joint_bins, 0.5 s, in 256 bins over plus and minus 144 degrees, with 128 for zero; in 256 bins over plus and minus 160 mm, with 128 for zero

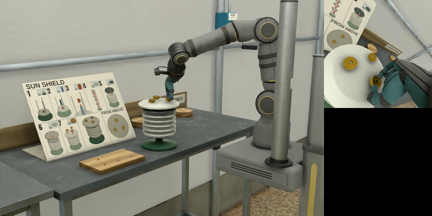R joints -9 3 37 109 -41 69 99, 394 194 1027, 0 1 -100, 79 -61 -1, 11, tips 15 23 90, 15 56 92, 6 37 53. Torso joints 516. Base. Camera -687 1350 1355, 68 -70 -22, -72 -70 0

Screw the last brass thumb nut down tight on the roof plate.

131 112 120 142 142 96 81 59 128 123 128 127 134 128 128 128 128 128 128 128 128
